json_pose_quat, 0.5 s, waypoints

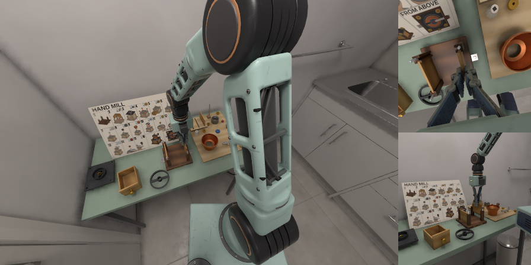R 409 215 119, 0 1 -100, 33 -94 -1, 5. Base. Camera -3 135 690, 64 0 -77, 0 -100 0
{"arm": {"position": [0.409, 0.215, 0.119], "rotation": [0.004, -0.986, -0.168, 0.001], "gripper": 0.005}, "base": [0.000, 0.000, 0.000]}

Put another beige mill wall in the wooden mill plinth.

{"arm": {"position": [0.409, 0.215, 0.083], "rotation": [0.001, -0.985, -0.170, -0.002], "gripper": 0.000}}
